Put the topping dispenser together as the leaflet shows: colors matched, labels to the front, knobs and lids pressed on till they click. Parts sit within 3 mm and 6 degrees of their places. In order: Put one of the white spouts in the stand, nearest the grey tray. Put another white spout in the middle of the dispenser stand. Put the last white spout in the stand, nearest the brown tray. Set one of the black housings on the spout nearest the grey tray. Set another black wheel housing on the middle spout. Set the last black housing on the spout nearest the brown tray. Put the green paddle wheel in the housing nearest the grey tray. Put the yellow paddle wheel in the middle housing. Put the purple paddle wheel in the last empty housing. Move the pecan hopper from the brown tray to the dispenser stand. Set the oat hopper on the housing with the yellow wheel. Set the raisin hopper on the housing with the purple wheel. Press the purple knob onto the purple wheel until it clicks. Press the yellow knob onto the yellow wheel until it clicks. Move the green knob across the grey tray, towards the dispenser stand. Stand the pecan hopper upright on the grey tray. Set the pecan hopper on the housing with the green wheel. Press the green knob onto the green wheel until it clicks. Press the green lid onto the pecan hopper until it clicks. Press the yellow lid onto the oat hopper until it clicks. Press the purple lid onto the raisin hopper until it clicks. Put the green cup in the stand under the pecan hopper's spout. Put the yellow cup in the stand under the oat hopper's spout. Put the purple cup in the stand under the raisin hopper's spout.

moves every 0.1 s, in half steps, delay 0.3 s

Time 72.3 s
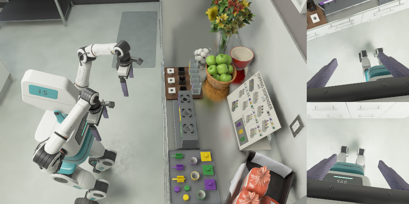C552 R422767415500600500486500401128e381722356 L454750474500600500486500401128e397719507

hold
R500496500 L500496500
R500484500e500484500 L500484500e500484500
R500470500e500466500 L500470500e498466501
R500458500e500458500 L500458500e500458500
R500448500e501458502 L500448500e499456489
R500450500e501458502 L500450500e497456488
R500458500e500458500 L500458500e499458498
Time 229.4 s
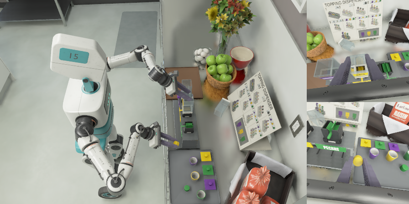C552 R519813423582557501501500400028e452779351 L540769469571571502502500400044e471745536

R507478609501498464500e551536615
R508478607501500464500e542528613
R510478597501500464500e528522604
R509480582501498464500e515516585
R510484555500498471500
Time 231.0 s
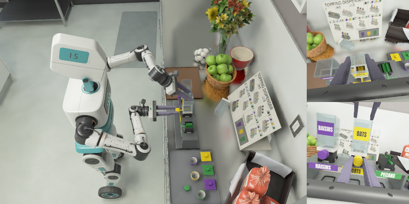C552 R523803469600500501501500400028e471792396 L540769469571571502502500400044e471745536

R511500499
hold
R503500501
hold
hold
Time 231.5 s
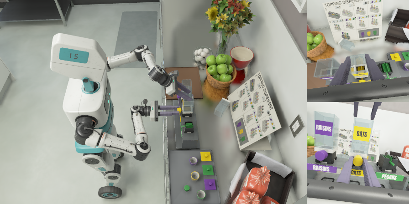C552 R526803469600500501501500400028e471792395 L540769469571571502502500400044e471745536

L502512499499500503500
R500500500 L504526500500500504500
R506500499 L504530500500500504500
R515500500 L504534500501500506500
R524502500
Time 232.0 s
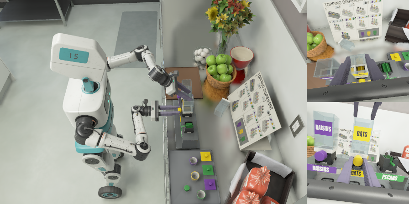C552 R527803469600500501501500400028e471792395 L540770469570571501502500400044e472746536

R527504501501498502500e505490496 L504536500
R530504499
R535502499
hold
hold
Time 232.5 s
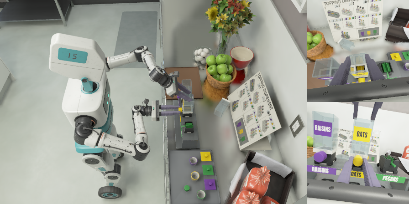C552 R528803469600500501501501400028e471791395 L540770469571570501502500400045e472747536

R536502497 L504540500
R539502498 L506546499499500512500
R541502498
R541504498 L508546503
L508546503503498512500
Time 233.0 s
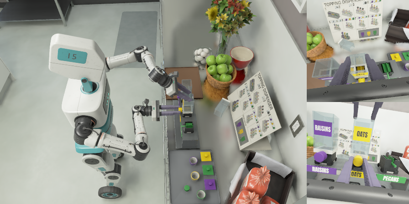C552 R528803469600500502502501400029e471791395 L540770469571570500502499400045e472748536

hold
hold
R525502497 L508534503504500509500
R514502498 L505522502503500507500
R505504497 L504506503504500503500
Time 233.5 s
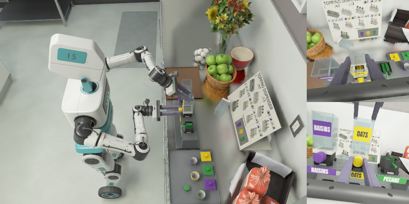C552 R529803469600500502502501400029e471791395 L540771469571571500502498400045e472748536

R501504497 L501490502503500501500
R501502497 L501488502
hold
hold
hold
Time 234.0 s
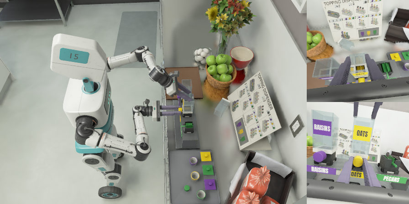C552 R529804469600500502502501400029e471792394 L540769469570571501502499400044e472746536

R500500500500502500512
hold
R500500500500500500500
hold
hold
hold
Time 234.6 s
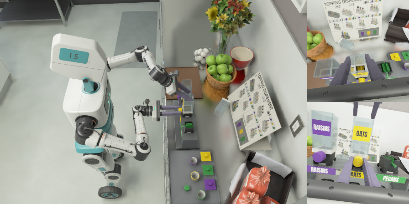C552 R529803469600500501501501400039e471792395 L540769469570571501502500400044e472746536

R490502502
R480502500
R476502500e500500504
R478502499
R487500501
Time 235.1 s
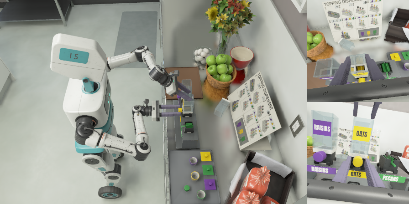C552 R527803469600500501501501400041e471792395 L540769469570571501502500400044e472746536

hold
R500500500499500498500
hold
hold
R500500500500500500460
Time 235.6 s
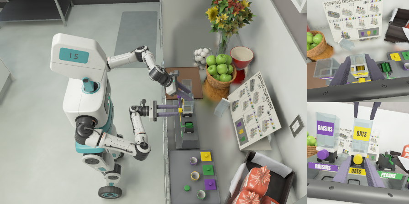C552 R524803469600500501501500400041e471792395 L540769469570571501502500400044e472746536

hold
hold
hold
hold
hold
hold
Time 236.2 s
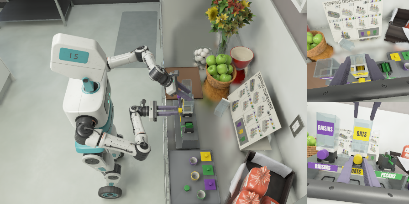C552 R524803469600500501501500400006e471792395 L540769469570571501502500400044e472746536

hold
L503518501501500502500
R503500501 L506536499500500504500
R512502501 L507540501500500504500e503512501
R524502500 L507552501502500508500
R535504499501500502500 L509556500
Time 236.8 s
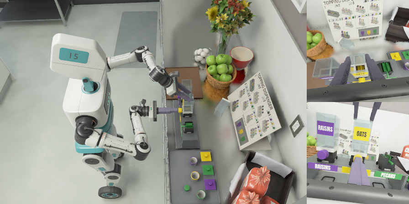C552 R524803469600499501501500400000e471792395 L540770469570571501502500400044e472747536

R539504499 L509556500501500511500
R546504499
R552504498e505486497
hold
hold
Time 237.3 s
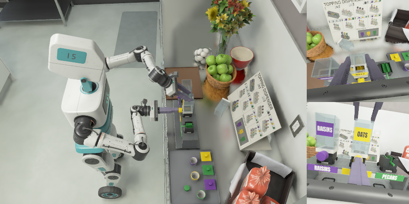C552 R526803469600500502502501400000e471792395 L540771469572570501502499400045e472747536

R531506496 L507542501503500512500
R514506498 L505528502504500509500
R504504498 L504508503505500506500
R496504497 L499492503504500503500
R495504498 L499488503
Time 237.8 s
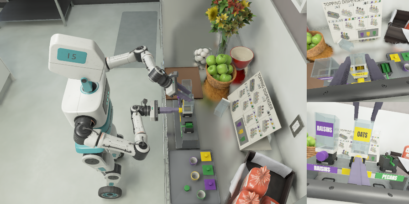C552 R526803469600499501501501400000e471792395 L540771469571570500502499400044e472747537

hold
hold
hold
R500502500500500500540
R500502500500500500540
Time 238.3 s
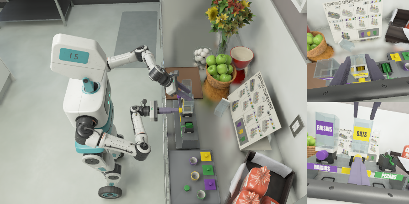C552 R525803469600500501501500400000e471793395 L540769469571571501502500400044e471746536

R500500500500500500540
R500500500500500500540
R500500500500500500531
hold
hold
hold
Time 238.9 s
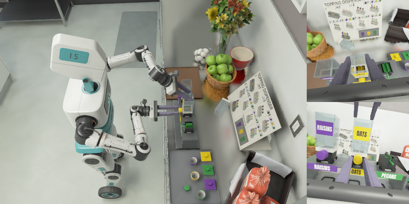C552 R525803469600500501501500400041e471793395 L540769469571571502502500400044e471746536

R507500501
R513500500
R516502501e503492501
R515502500
hold
hold
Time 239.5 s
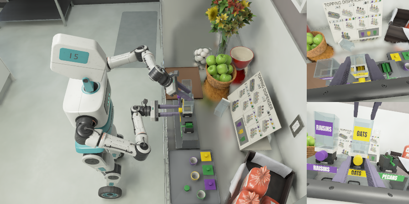C552 R527804469600500501501501400041e471792395 L540769469571571502502500400044e471746536

hold
R500500500500500500460
hold
hold
hold
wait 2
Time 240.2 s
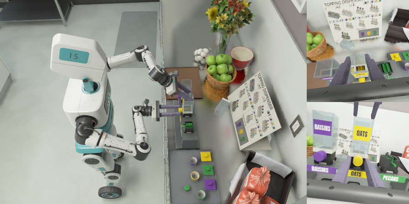C552 R528804469600500501501500400030e471791395 L540769469571571502502500400044e471746536

hold
hold
R498500501
R496498502
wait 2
R498500501502500499500
hold
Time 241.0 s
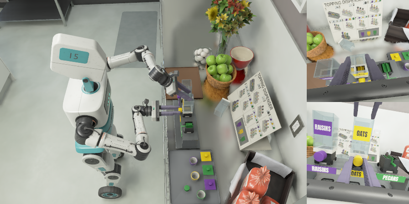C552 R528803469600500501501500400028e471791395 L540769469571571502502500400044e471746536

hold
R500500500500500500512
hold
hold
hold
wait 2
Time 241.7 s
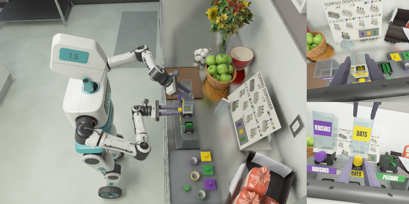C552 R527803469600500501501501400039e471792395 L540769469571571502502500400044e471746536

R487502500500500504500 L499492489
R473504495500500509500 L499486474
R471510471499500521500 L497482442
R476516447500500533500e494488445 L500486414
R482520423500500538500e487480420 L502498395
R490520408498500538500e477476403 L501510398
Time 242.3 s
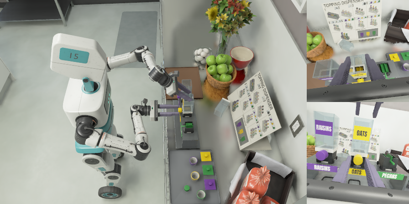C552 R524804468600505501501501400040e471792393 L540767465570571502502500400044e471744529

R494520397498500538500e465470391 L501514427499498498500
R497522393500500538500e451466386 L502514457
R500522392500500538500e440462391 L502508481
R504522390499500540500e433456399
R506522389499500540500e429452409
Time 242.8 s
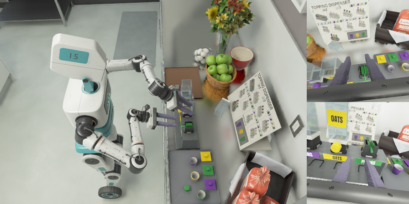C552 R520809444592540501501500400040e463785366 L540768441570571503503500400044e469742507

R507522391498500538500
R511520391498502538500
R514520392499502540500
R517520395501500539500
R522518395501500539500
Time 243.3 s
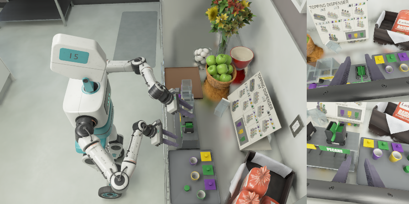C552 R521815414571570501502500400040e444774343 L540769440571571502503500400044e469743506

R524518394498500538500
R523518397498500538500e518484509
R522518401498500538500
R524516405498500538500
R520514416498500538500
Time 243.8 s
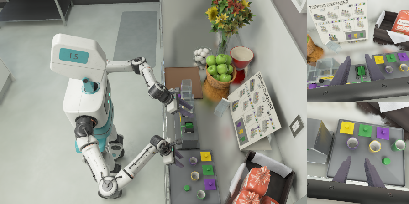C552 R527820385541591501501500400040e441769340 L540769440571571502503500400044e469743507

R515512429497500537500
R509510449496500529500
R504506470496500520500
R500502487496500511500
R500502496
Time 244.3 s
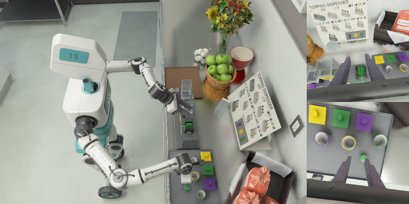C552 R533824362506600501502501400040e456766352 L540769440571571502503500400044e469743506

hold
hold
R497512499
R497524499
R497542499502502499500
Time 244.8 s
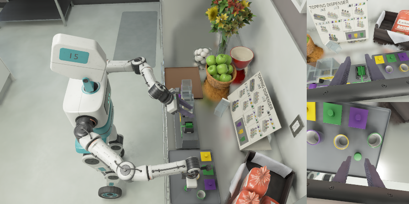C552 R533824360500600500502500400040e459766355 L540769440571571502503500400044e469743506

R497554499
R500548500
R501532502
R501516502
hold
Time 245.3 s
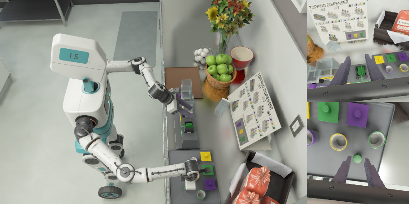C552 R532834359500600500501500400040e457771354 L540769440571571502503500400044e469743506

hold
hold
R500498500499500498460
hold
R499500498500500500500
hold
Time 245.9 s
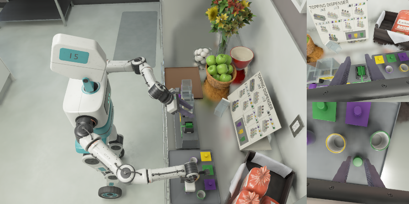C552 R532837360500600500501500400040e457772354 L540769440571571502503500400044e469743507

hold
hold
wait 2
R501488502501500497500
R501474506500500491500
R499468518499500478500e458488458
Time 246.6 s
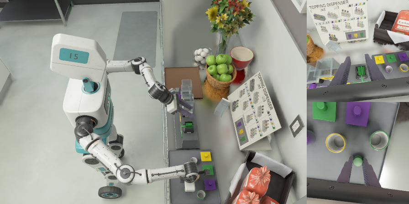C552 R532837359500600500501500400028e457772354 L540769440571571502503500400044e469743506

R495470533501500469500
R489470547503500463500
R485470558502500462500
R484470569502500462500
R482472575503498463500
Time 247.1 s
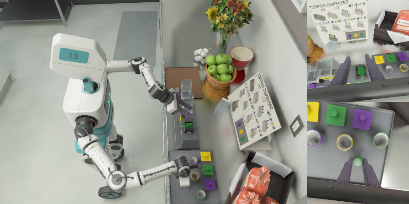C552 R531829366523597499501499400028e445770343 L540769440571571502503500400044e469743507

R481472577503498463500
R480472580500498462500
R480472584500500462500
R481472586502500462500
R483472587502498462500e512512508
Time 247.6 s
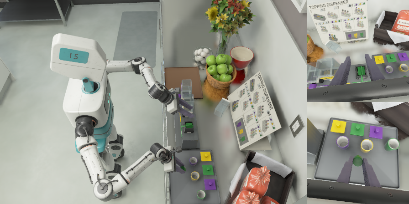C552 R526821386556583500501499400028e433771336 L540769440571571502503500400044e469743507

R485472586500498462500
R490470586500500462500
R494472587502500462500
R498474585502500462500
R500474581501500460500
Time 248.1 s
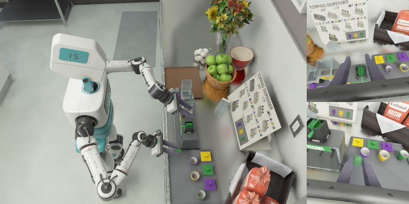C552 R522814410582557501501500400028e438777340 L540769440571571502503500400044e469743507

R503474578501500460500e552552564
R504476571499500461500e546546565
R505478562499500461500e531544558
R504480551500500462500e520540548
R506484532501500469500e512526530
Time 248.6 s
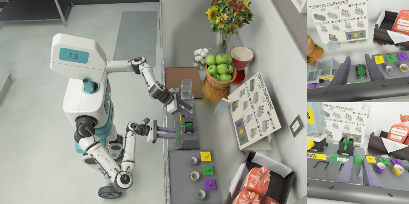C552 R522807432597524501501500400028e453791356 L540769440571571502503500400044e469743506

R507490515501500478500
R504494505
R501498502499498498500
hold
hold
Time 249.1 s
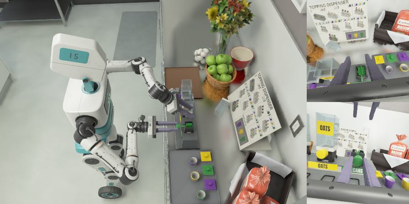C552 R523804440600500501501501400028e456798364 L540769440571571502503500400044e469743507

R488502499499500503500 L498490505500504500500
R477504498499500507500 L493480514499508498500
R479510492498500519500 L483476534498514496500
R487516486496498530500 L472480557497522495500e515500608
R493522481496496535500 L462486579497528495500
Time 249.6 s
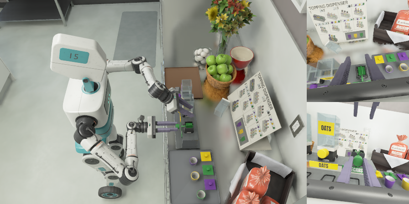C552 R520804440600502502502500400028e455798363 L540767441571570500500500400044e469742510

R496524478496496535500 L455490589499528494500
R501526473496498535500 L453492593499528494500
R504528470496498535500e492460468 L452492595498528496500
R503528468496498535500 L452494595498528496500
R505528467497498537500 L452494595498528496500
